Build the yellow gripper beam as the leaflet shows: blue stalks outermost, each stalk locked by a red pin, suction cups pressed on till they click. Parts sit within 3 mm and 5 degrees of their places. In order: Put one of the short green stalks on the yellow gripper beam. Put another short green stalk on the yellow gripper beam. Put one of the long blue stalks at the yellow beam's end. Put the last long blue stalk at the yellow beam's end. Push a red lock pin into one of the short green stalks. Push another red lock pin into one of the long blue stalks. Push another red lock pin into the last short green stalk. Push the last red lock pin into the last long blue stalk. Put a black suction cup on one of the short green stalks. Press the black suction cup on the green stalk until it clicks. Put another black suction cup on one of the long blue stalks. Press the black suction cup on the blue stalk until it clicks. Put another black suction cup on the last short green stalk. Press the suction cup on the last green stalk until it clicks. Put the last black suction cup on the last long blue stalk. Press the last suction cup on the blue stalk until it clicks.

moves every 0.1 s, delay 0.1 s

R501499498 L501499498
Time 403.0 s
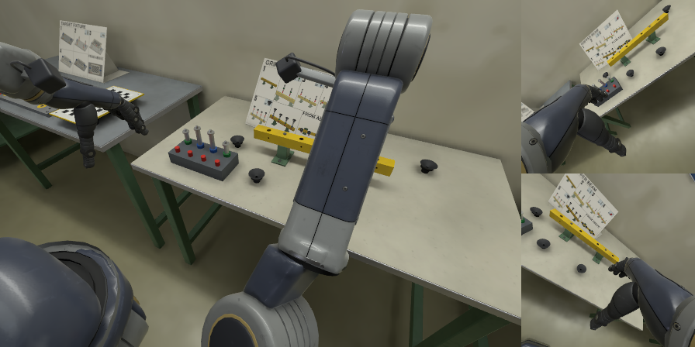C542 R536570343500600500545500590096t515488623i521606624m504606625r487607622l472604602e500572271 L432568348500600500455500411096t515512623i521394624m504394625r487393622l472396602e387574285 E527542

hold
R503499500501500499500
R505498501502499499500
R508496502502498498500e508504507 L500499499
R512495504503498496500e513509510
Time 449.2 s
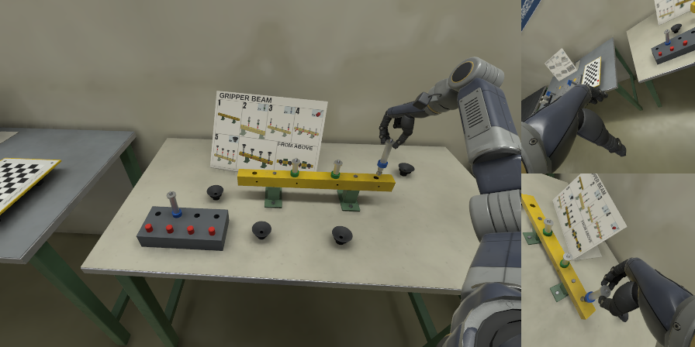C539 R591594407500600500454500589018t516528624i524561626m506561625r490543556l478541551e595573315 L370568267500600500530500405096t515512623i521394624m504394625r487393622l472396602e381575191 E483539

hold
hold
hold
R499498498
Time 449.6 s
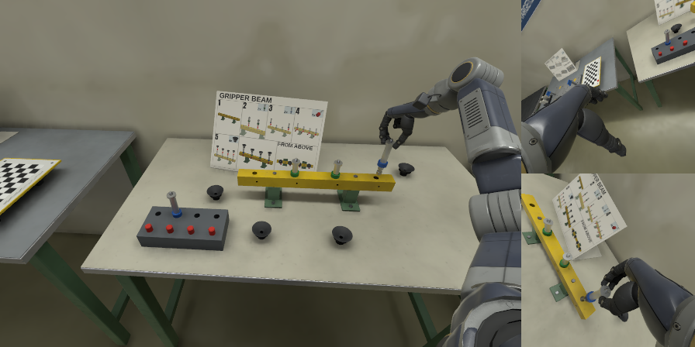C539 R591594407500600500454500589018t515528625i524561626m506561625r490543556l478541551e595573315 L370568267500600500530500405096t515512623i521394624m504394625r487393622l472396602e381575191 E483539

hold
R499499498
hold
hold
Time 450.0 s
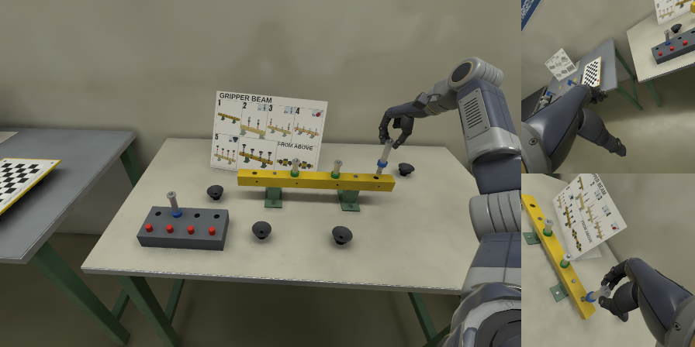C539 R590594406500600500454500589018t515528625i524561626m506561625r490543556l478541551e595573315 L370568267500600500530500405096t515512623i521394624m504394625r487393622l472396602e381575191 E483539

hold
R500500498
R499502497
R498503497
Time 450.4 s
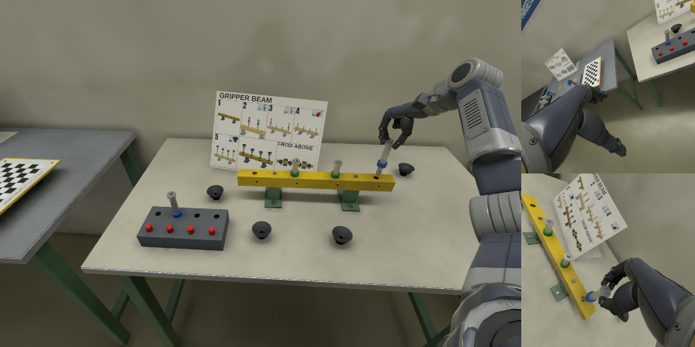C539 R590595406500600500454500589018t515528625i524561626m506561625r490543556l478541551e595574314 L370568267500600500530500405096t515512623i521394624m504394625r487393622l472396602e381575191 E483539

R498504497t501518495
R499504498
R500504499
R500504500
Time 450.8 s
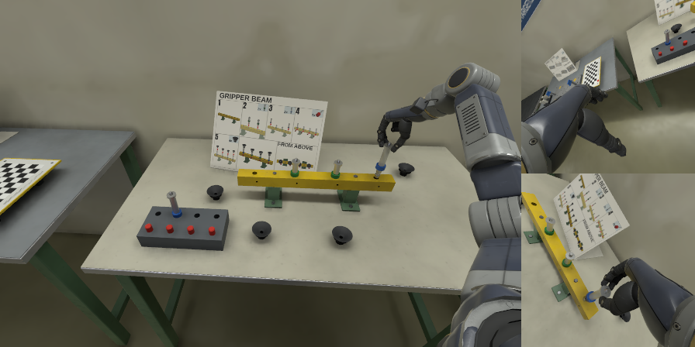C539 R590597406500600500454500589018t514528625i524561626m506561625r490543556l478541551e595576314 L370568267500600500530500405096t515512623i521394624m504394625r487393622l472396602e381575191 E483539

R500504500
R500504499
R500504499
R501504500
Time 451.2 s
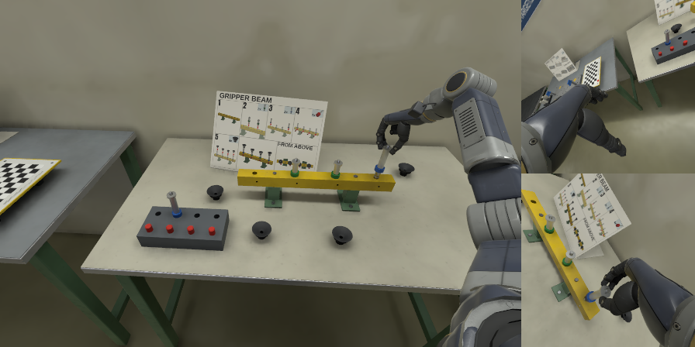C539 R590600406500600500454500589018t514528625i524561626m506561625r490543556l478541551e595577314 L370568267500600500530500405096t515512623i521394624m504394625r487393622l472396602e381575191 E483539

R501504500
R501504500
R500504500
R500505500
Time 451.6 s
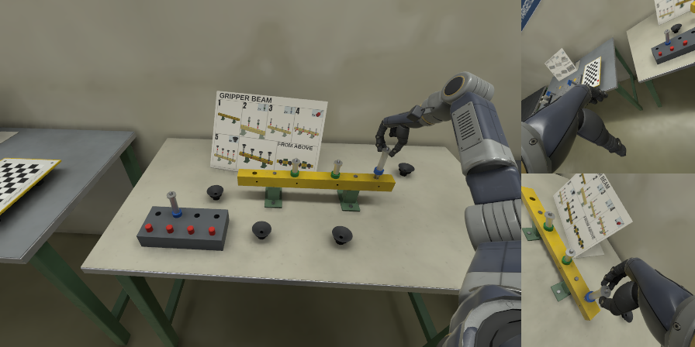C539 R590602407500600500454500589018t514528625i524561626m506561625r490543556l478541551e594578314 L370568267500600500530500405096t515512623i521394624m504394625r487393622l472396602e381575191 E483539

R500505500
R500504499
R500504499
R501505499
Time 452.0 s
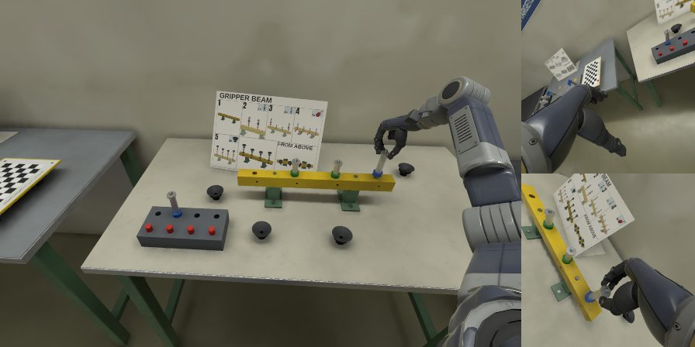C539 R590604407500600500454500589018t514528625i524561626m506561625r490543556l478541551e594579314 L370568267500600500530500405096t515512623i521394624m504394625r487393622l472396602e381575191 E483539

R501505499
R500504498
hold
hold
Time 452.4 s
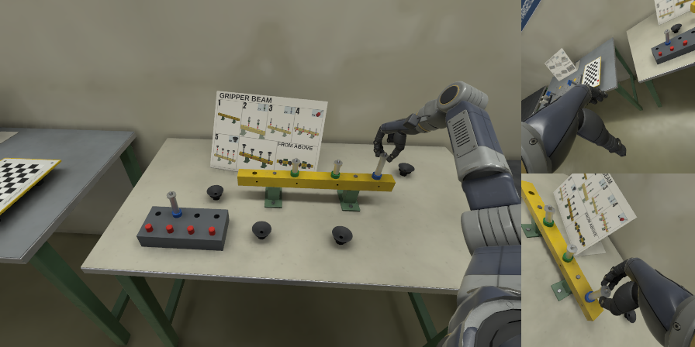C539 R590607407500600500454500589018t514528625i524561626m506561625r490543556l478541551e594581313 L370568267500600500530500405096t515512623i521394624m504394625r487393622l472396602e381575191 E483539

Rt502517495m500494498
Rt501508498i499494498m500497499
R500498499t500499500i500501500m500500499
Rt500498500i500502500m500501500
R500498499t500498500i500503500m500503500
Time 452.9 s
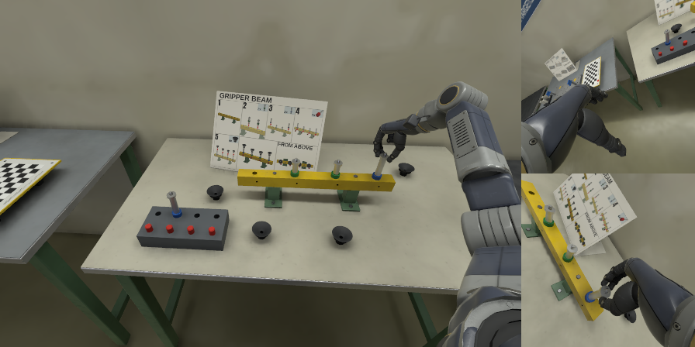C539 R590606407500600500454500589021t514526625i524562626m506562625r490543556l478541551e594580313 L370568267500600500530500405096t515512623i521394624m504394625r487393622l472396602e381575191 E483539

R500498499t500497500i500504500m500504500
R500498499t500493500i500510500m500509500r500499502l500499502
R500497499t501487499i500517499m500515500r500499504l500499503
R500494499t501490499i499513499m500513500r500497505l501497504
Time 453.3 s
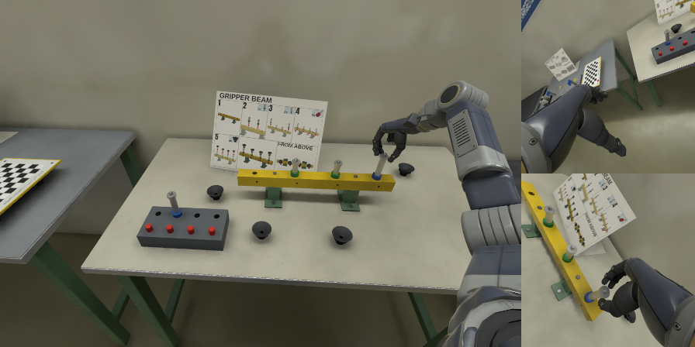C539 R590606407500600500454500589034t514521625i524570626m506569625r490542557l478541552e594580313 L370568267500600500530500405096t515512623i521394624m504394625r487393622l472396602e381575191 E483539

R500488499t501495500r500499506l501499505
R497483498m501503500
R485483496r500501503l500500503
R470487493500499500500r500500502e501502499
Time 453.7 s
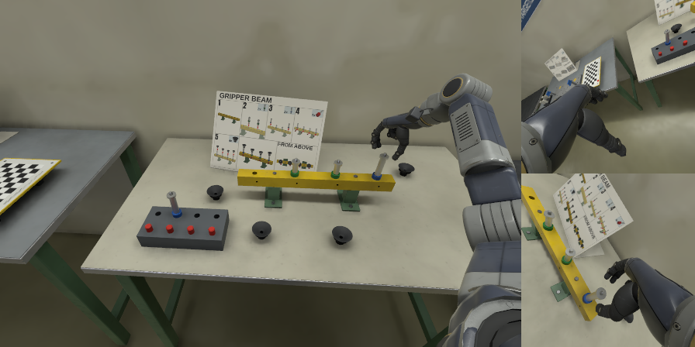C539 R589600407500600500454500589052t515513624i523580625m506580625r490541564l479539558e594578314 L370568267500600500530500405096t515512623i521394624m504394625r487393622l472396602e381575191 E483539

R458494492500498500500r500500502l500500502
R452500491500497501500
R450502491r500500501
R450502490499498500500
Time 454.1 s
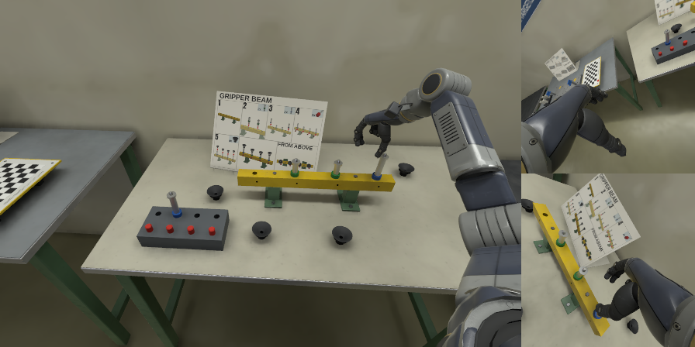C539 R573598404500600501451499587052t515513624i523580625m507580625r490541566l479539560e593582314 L370568267500600500530500405096t515512623i521394624m504394625r487393622l472396602e381575191 E483539

R450503490499497500500e491506505
R449503491500497500500
R450503490500498501500
R450502490500498501500
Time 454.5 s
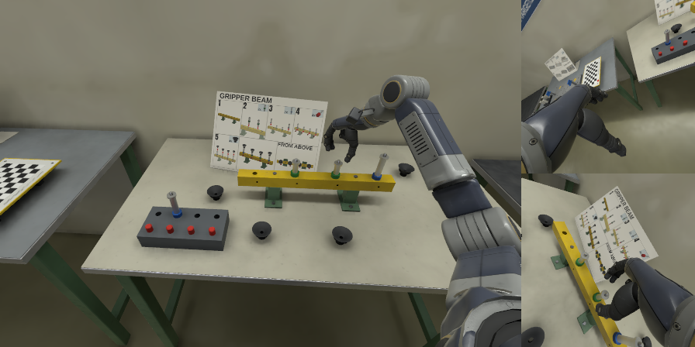C539 R548600399500600500448500585052t515513624i523581625m507580625r490541566l479539560e588587316 L370569267500600500530500405096t515512623i521394624m504394625r487393622l472396602e381575191 E483539

R450502491500497500500
R450503491500497500500e483501511
R450503491500497500500e483498511
R451502491
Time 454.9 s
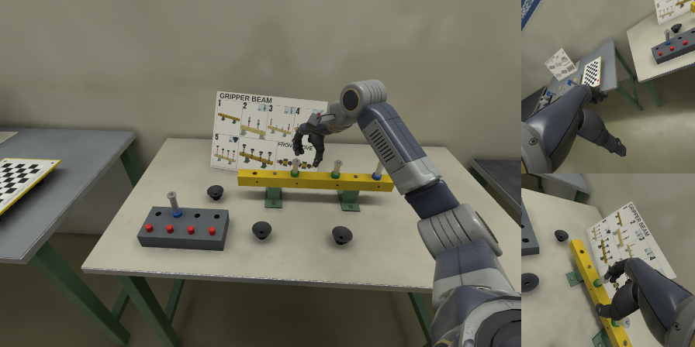C539 R525601395500600500445500583052t515513624i523581625m507580625r490541566l479539560e580587321 L370569267500600500530500405096t515512623i521394624m504394625r487393622l472396602e381575191 E483539

R451502490500498501500
R450503490500497501500
R450503491500497500500
R451502491500498500500e473495511
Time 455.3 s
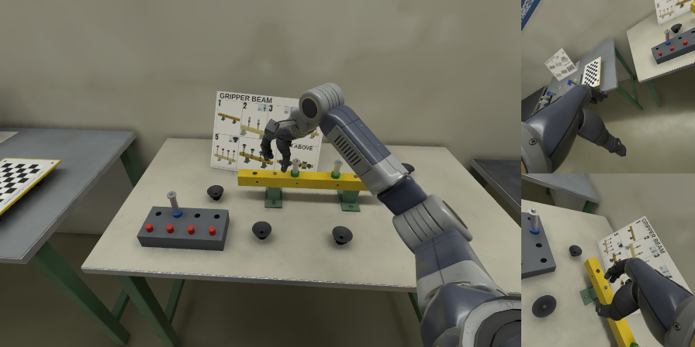C539 R503603391500600500441500581052t515513624i523581625m507580625r490541566l479539560e569588325 L370569267500600500530500405096t515512623i521394624m504394625r487393622l472396602e381575191 E483539

R451502491500498500500e471493511
R451503491501497500500e470495509
R450503490501497501500e468495508
R451502490500498501500e466493507
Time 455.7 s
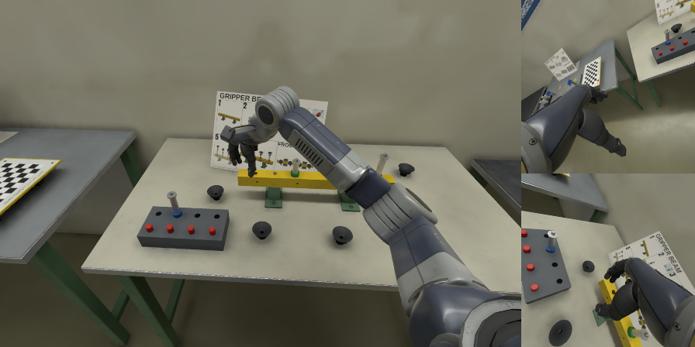C539 R481604387500600500438500579052t515513624i523581625m507580625r490541566l479539560e556585329 L370569267500600500530500405096t515512623i521394624m504394625r487393622l472396602e381575191 E483539

R451502491500498500500
R451502491500497500500
R451502491
R451503491501498501500
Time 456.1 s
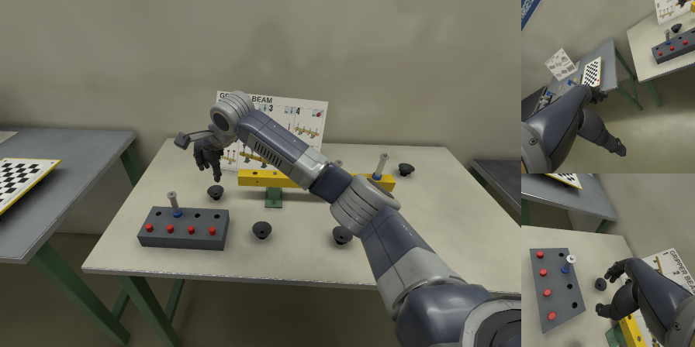C539 R459606383500600499435501576052t515513624i523581625m507580625r490541566l479539560e539581331 L370569267500600500530500405096t515512623i521394624m504394625r487393622l472396602e381575191 E483539

R454504491501497501500e462490497
R458506492e465490495
R470511494500499500500
R483515496
